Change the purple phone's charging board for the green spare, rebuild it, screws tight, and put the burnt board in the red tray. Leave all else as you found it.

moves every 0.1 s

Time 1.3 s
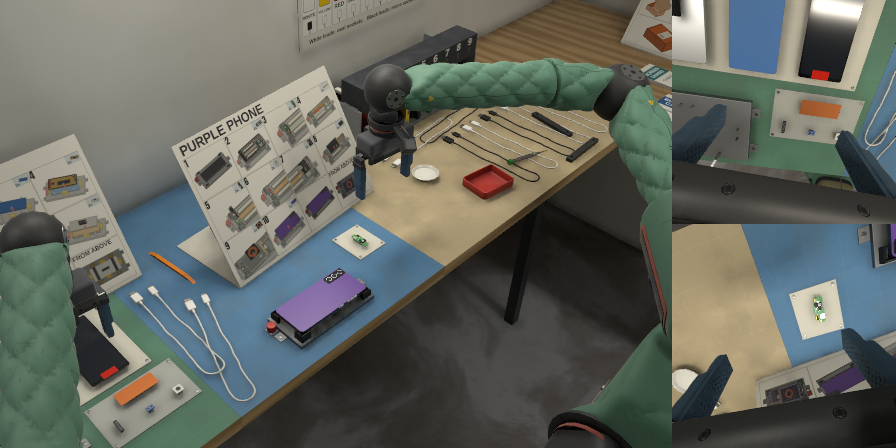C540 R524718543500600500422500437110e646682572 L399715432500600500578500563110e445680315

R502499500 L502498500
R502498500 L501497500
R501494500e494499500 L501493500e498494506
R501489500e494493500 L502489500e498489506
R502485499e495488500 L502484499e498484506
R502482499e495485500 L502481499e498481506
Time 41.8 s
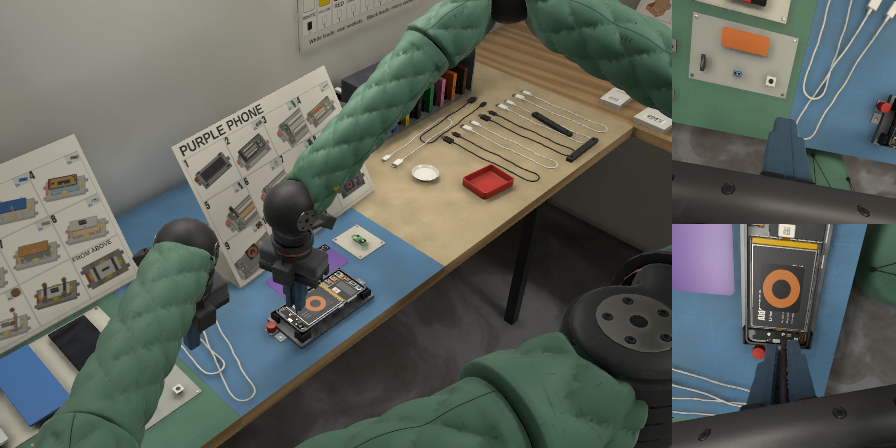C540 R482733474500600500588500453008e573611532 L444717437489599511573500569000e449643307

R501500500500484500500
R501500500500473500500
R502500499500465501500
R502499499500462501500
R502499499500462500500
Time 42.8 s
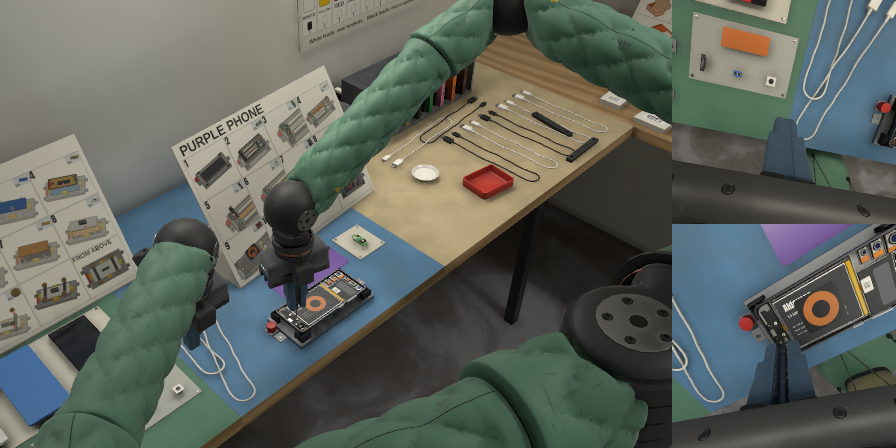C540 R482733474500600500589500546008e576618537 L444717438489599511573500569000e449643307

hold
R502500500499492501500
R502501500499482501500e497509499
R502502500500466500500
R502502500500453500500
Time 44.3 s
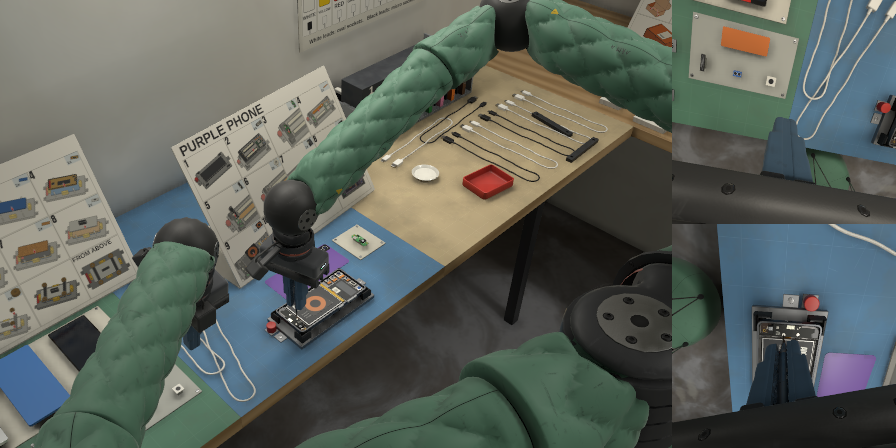C540 R482733474500600501408500539008e578627541 L444717438489599511573500569000e449643307

R500502500499444500500
R500502500500444500500e496512498
R501502500500444501500
R501502499500442501500
R501502499500443500500
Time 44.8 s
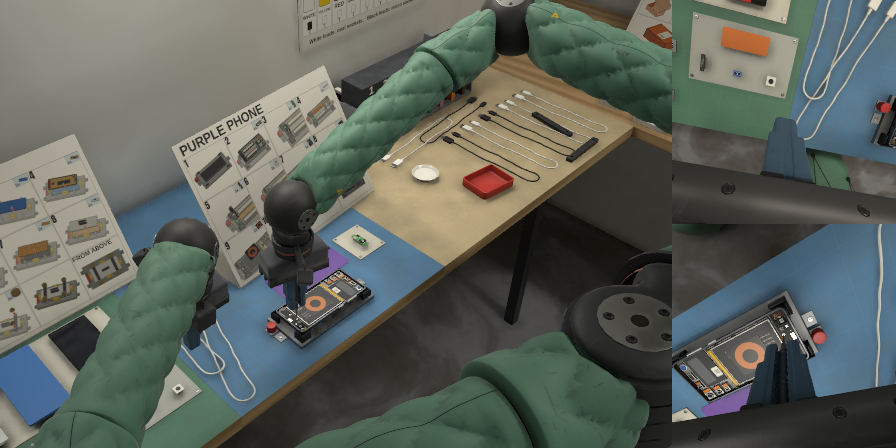C540 R482733474500600500418500443008e579630542 L444717438489599511573500569000e449643307

R500502499500443500500e497510498
R501502499499444500500
R501502499500444500500
R501502499500444500500
R501501499500449500500e497509498
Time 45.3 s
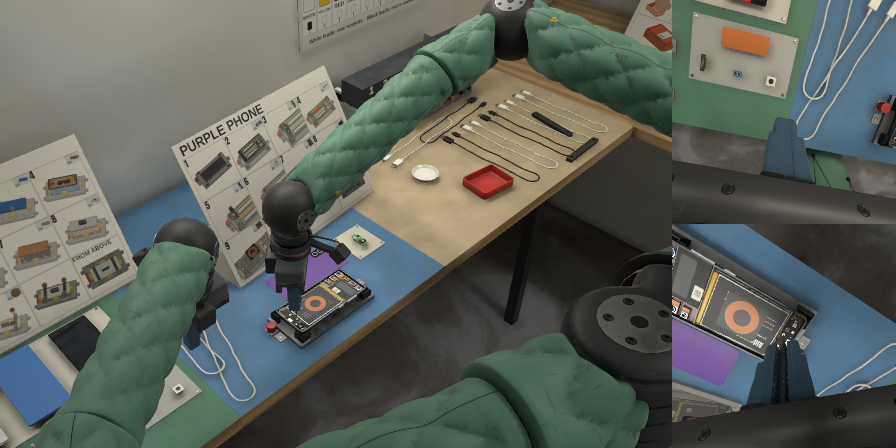C540 R482733474500600501504501400008e579632542 L444717438489599511573500569000e449643307

R501499499499474501500
R501497500499503501500
R501496500500532501500
R501496500500549500500e495501496
R502497500500557500500e494499495
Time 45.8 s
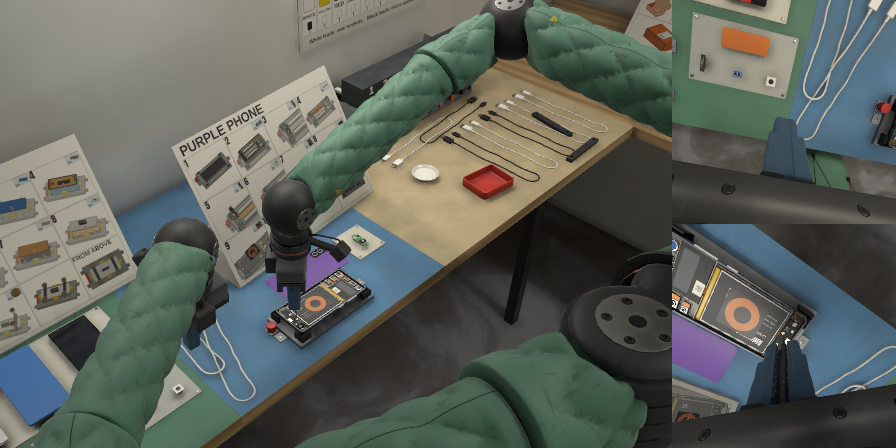C540 R482733474500600500489500401008e579631542 L443717438489599511573500569000e449643307

R502498501500558501500
R502499501500558501500
R502499501500558500500e497501497
R503499501499557500500
R502498500500559500500
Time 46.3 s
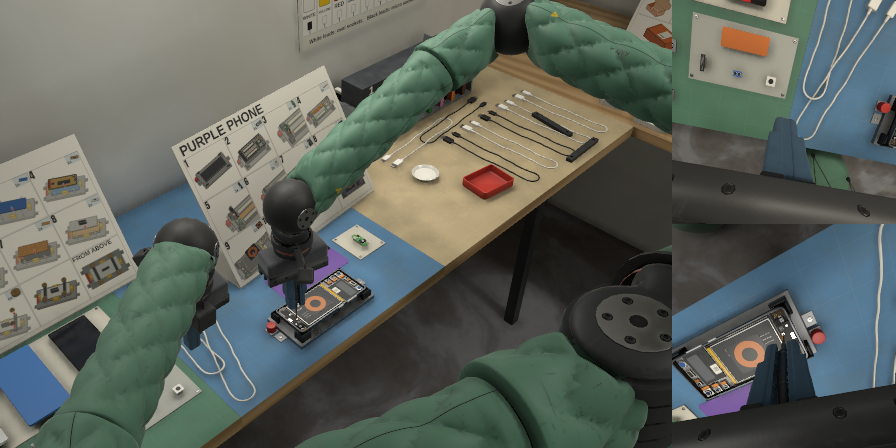C540 R482733474500600500409500459008e579629541 L444717438489599511573500569000e449643307

R502498500500558500500e496498496
R502498499500557500500
R502498499500559501500
R503498499500558500500e494500495
R503499500500558500500
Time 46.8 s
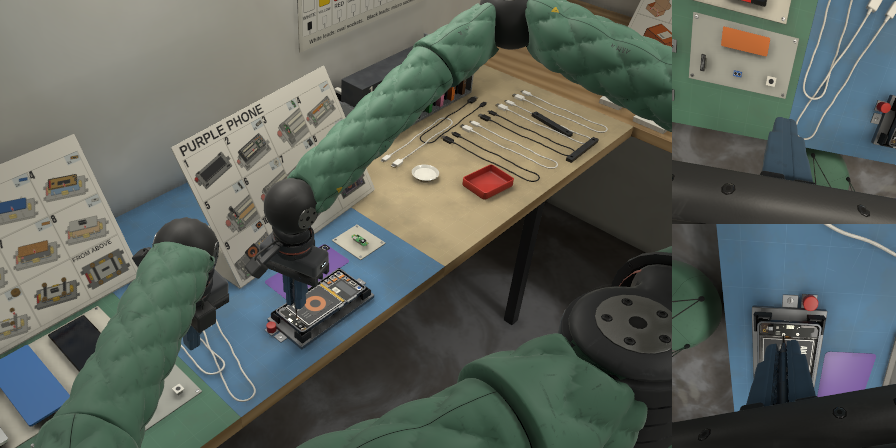C540 R482732474500600500419500558008e578626540 L444717437489599511573500569000e449643307

R502499500500557500500e494497494
R502499499500558501500
R501497498500558501500
R502498498500559500500
R501499499500557500500e492497492
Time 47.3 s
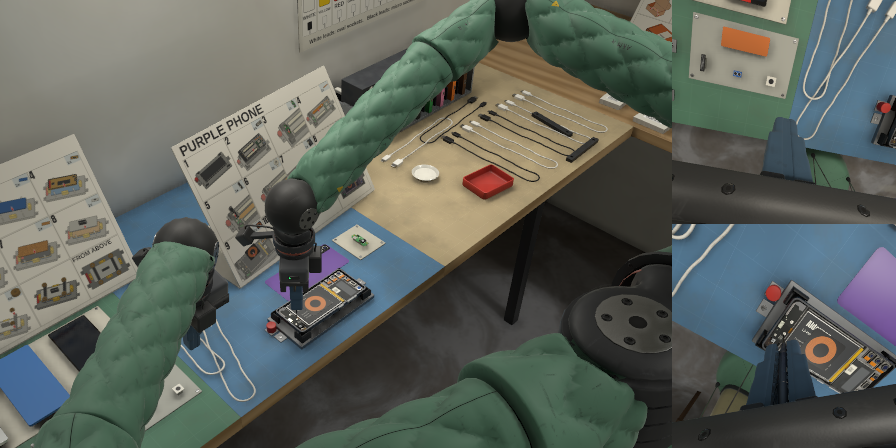C540 R483733474500600500509500600008e577621539 L443717437489599511573500569000e449643307

R501499500500558500500
R501498500500558500500
R501498499500558500500e492497492
R501498499500558500500
R500498499500558500500e491494490
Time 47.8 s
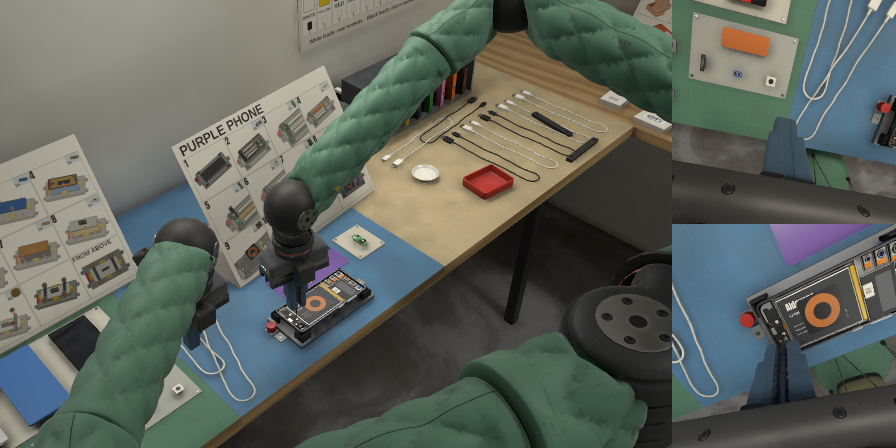C540 R482733474500600500590500543008e575616536 L443717438489599511573500569000e449643307

R501498500500558501500
R501498500500558501500
R501498500500553500500
R501501500500527500500
R501503499500498500500
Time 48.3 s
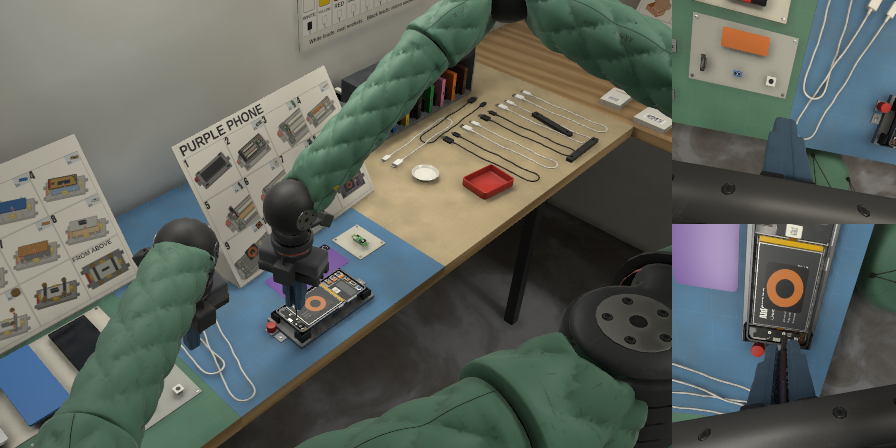C540 R482733474500600500591500458008e573610532 L444717437489599511573500569000e449643307

R502502500500476500500
R502501500500466500500e497517502
R502501500500461500500
R502501500500460500500
R502501500500461500500
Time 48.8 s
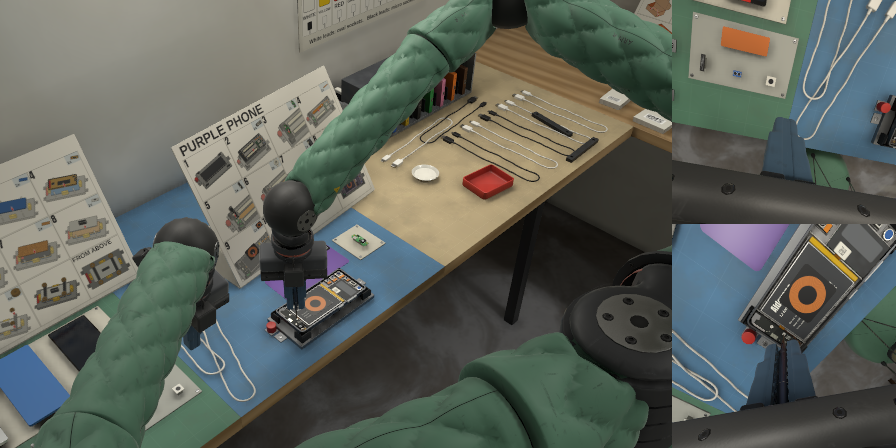C540 R482733474500600501600500506008e574614534 L444717438489599511573500569000e449643307

R502501500500463500500
R502501500500476500500
hold
hold
hold
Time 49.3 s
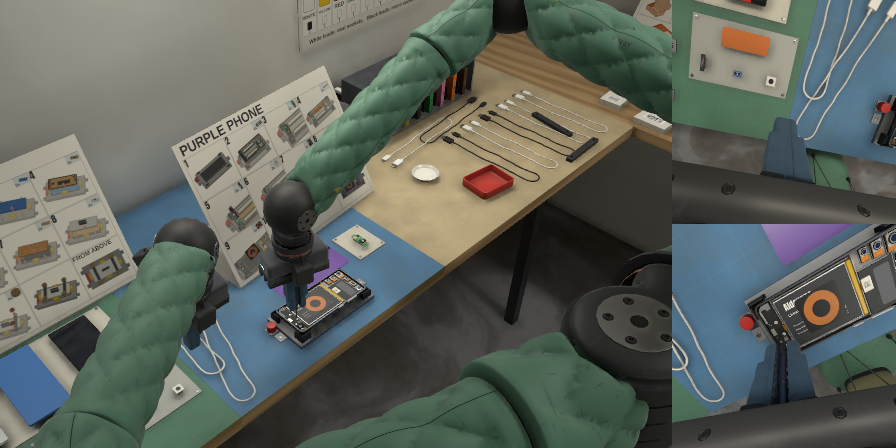C540 R482733474500600500589500546008e575617536 L444717438489599511573500569000e449643307

R502501501500476500500e498509500
R503501501500453500500
R503501501500442500500
R502501501500441500500
R502501501500440500500e500516503
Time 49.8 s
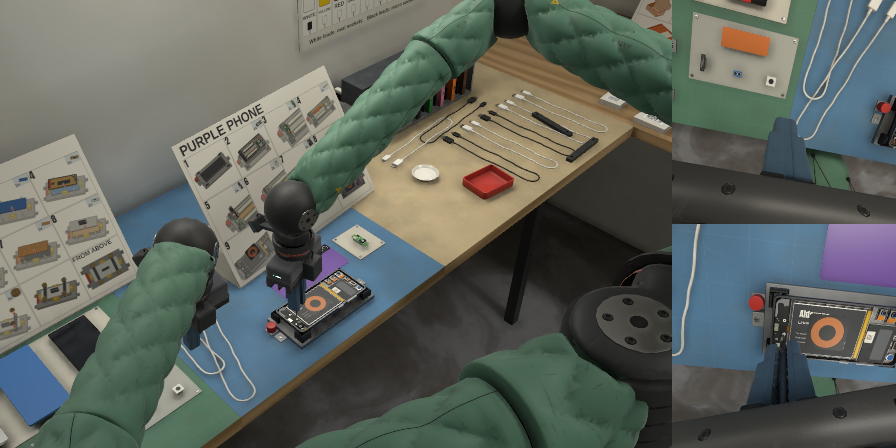C540 R483733474500600500536500593008e576620538 L444717438489599511573500569000e449643307

R502501501500441501500
R502501501500441501500
R501501501500441500500
R501501501500441500500e497516500
R501501501500440500500
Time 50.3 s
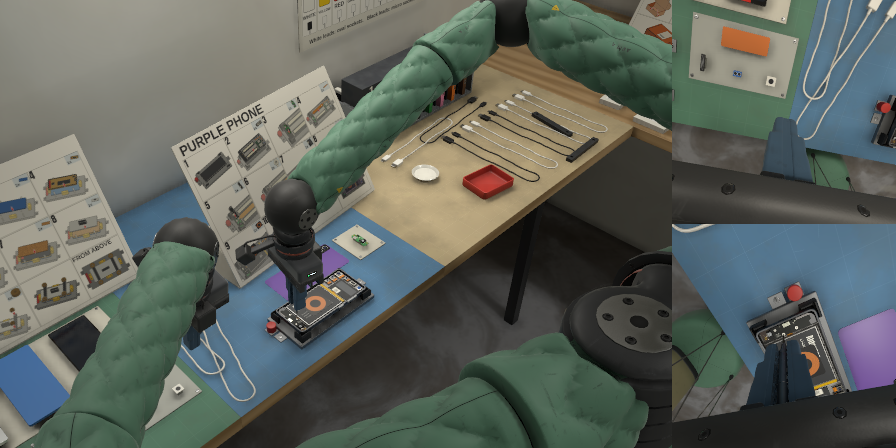C540 R483733474500600500438500578008e578625540 L444717438489599511573500569000e449643307

R501501500500441500500
R501501500500441500500e497513499
R501501500500441500500
R501501500500441500500
R501501500500441500500
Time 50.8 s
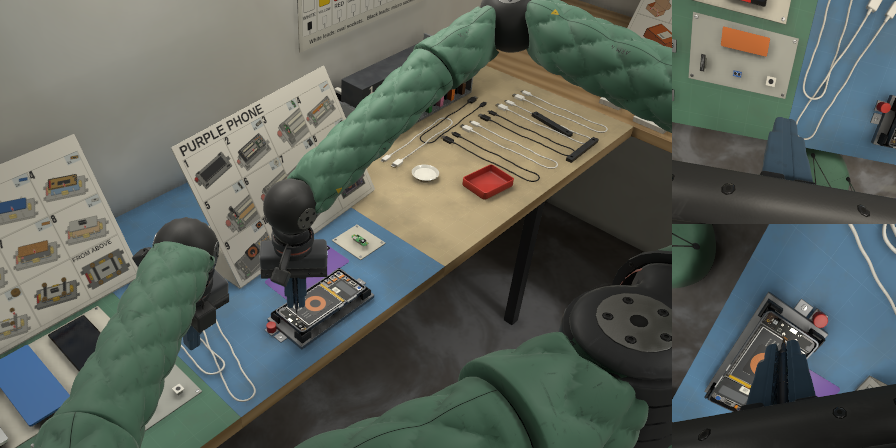C540 R482733475500600500401500486008e579628541 L444717438489599511573500569000e449643307

R501501499500441500500e496513498
R501501499500441500500
R501501499500440500500
R501501499500441500500e498512499
R501501499500442500500
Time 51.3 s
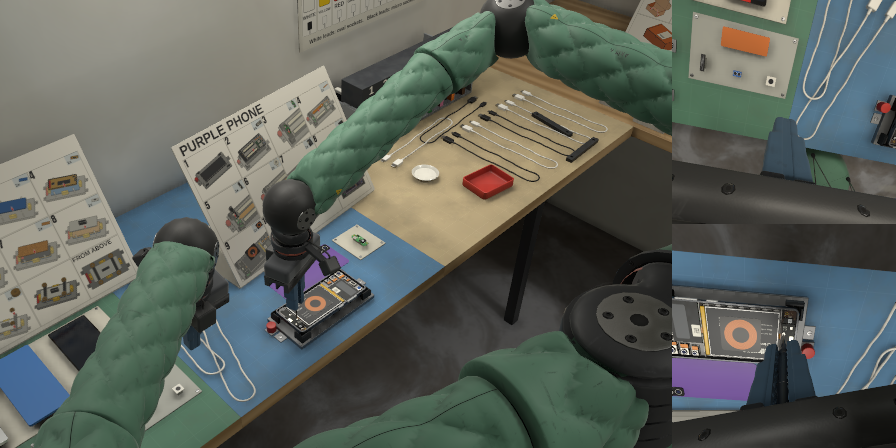C540 R482733474500600500462500407008e579631542 L444717438489599511573500569000e449643307

R502501499500441500500
R502501499500447500500e497508498
R502499499500472500500
R501497500500503500500
R501497500499531500500
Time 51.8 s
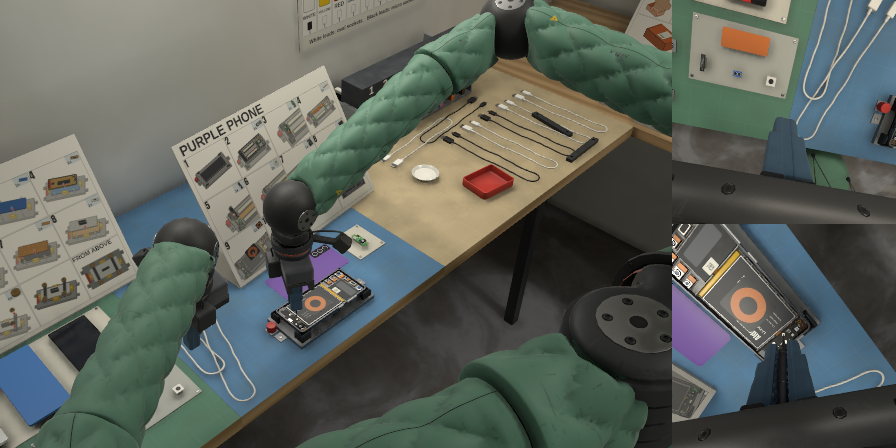C540 R482733474500600500526500403008e579631542 L443717438489599511573500569000e449643307

R501497500499548500500
R502498501500556500500
R502498501500558500500e494500495
R502498500500557500500
R502498500500559500500
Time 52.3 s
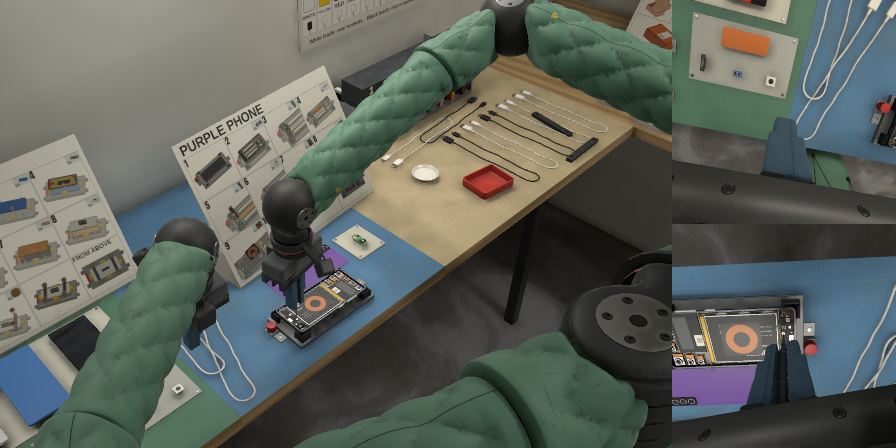C540 R482732474500600500442500419008e579629541 L444717438489599511573500569000e449643307

R503499501500558500500e497500497
R503498501500557501500
R502498500500558501500
R502498499500558500500e493499494
R502499499500559500500
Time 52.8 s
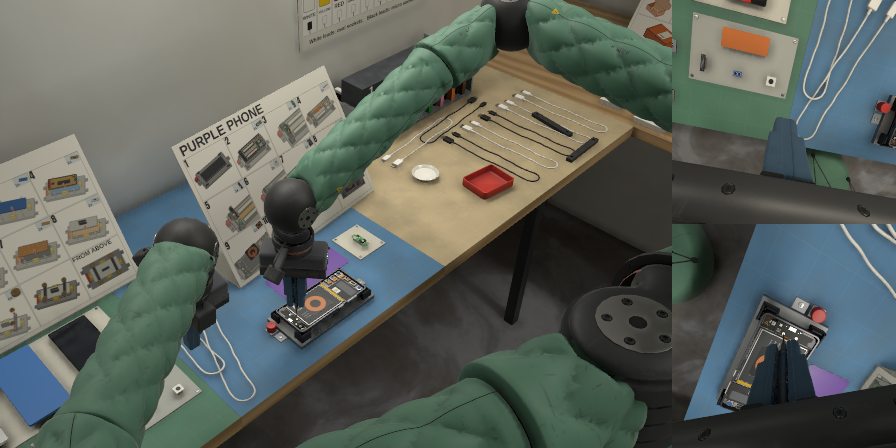C540 R482733475500600500402500521008e578627541 L444717438489599511573500569000e449643307

R502498499500557500500
R503499499500557500500e495499495
R502498499500558501500
R501498499500558501500
R502498499500559500500e493496493
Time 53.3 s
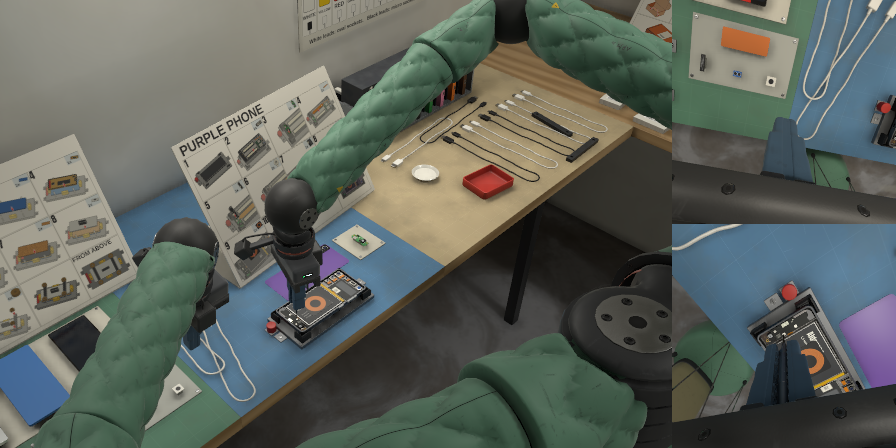C540 R482732474500600500468500595008e578623539 L443717438489599511573500569000e449643307

R502499499500557500500
R501498499500557500500
R501498499500557500500
R501498500500557500500e492497492
R501499499500558501500
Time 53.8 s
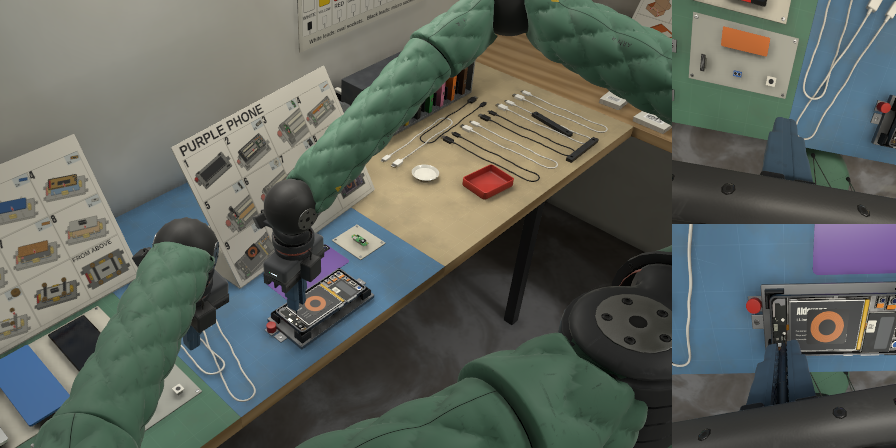C540 R482733474500600500564500576008e576618537 L443717438489599511573500569000e449643307

R501498499500559501500
R501498499500559500500e492493490
R501498500500559500500
R500498500500558500500
R500498500500553500500
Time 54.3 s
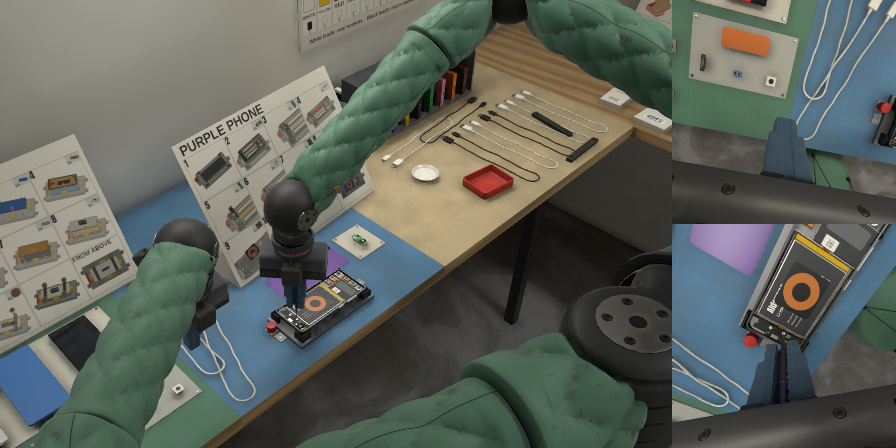C540 R482732474500600500598500483008e574611533 L443717437489599511573500569000e449643307

R501501500499528500500
R502502500500498500500
R502502500500476500500
R502501500500465500500
R502501500500461500500
